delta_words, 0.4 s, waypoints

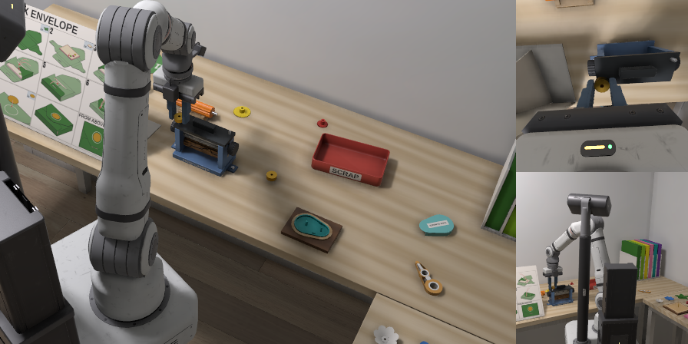R -127 1082 1269, 0 100 0, 90 0 -44, 26. Base. Camera 1205, 4 70 71, 100 -6 0

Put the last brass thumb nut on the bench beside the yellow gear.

R right 4 up 17 away 2 cw 1 close 13 B500500500
